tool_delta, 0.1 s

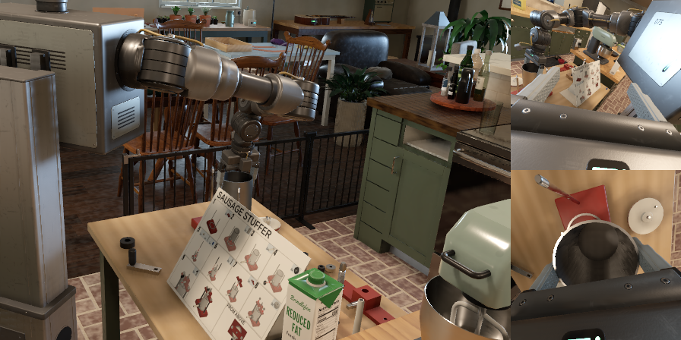R -16 666 1595, -10 98 15, 86 1 51, 103. L -491 342 1543, 86 7 -50, -48 -18 -86, 110. Base. Camera 852, 2 36 93, 100 -7 0

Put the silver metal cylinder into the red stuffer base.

R511470508504504478490 L500500500500500500500 B500500500
